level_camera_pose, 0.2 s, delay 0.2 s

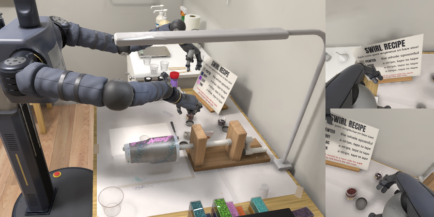R 138 700 1030, 9 94 34, 98 -14 14, 53, tips 15 13 124, 24 81 125, 6 81 125, -10 40 66, -22 39 60. L 173 591 1251, 3 94 -33, -70 -21 -68, 59, tips 15 -10 124, 24 -84 126, 6 -84 125, -10 -40 66, -22 -39 60. Base. Camera 811, 2 56 83, 100 -3 0
R535675508509594534598486514053t500500500i500500500m500500500r500500500l500500500 L543648563503594467430479432059t500500500i500500500m500500500r500500500l500500500 B500500500

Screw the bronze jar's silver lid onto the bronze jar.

R539688516501600505597498523053m500499500l501500500 Lt500501500i500499500m500499501r500499499
